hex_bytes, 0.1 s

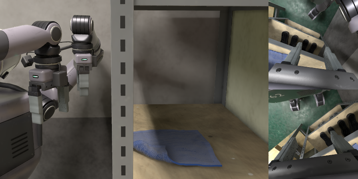R -220 258 770, 0 100 0, 42 0 91, 94. L -169 244 973, -3 100 1, -28 -2 96, 62. Camera 1317, 0 24 97, 100 0 0

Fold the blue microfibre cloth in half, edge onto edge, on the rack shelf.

8008008008008008000007F77E77FF7F380D65A604
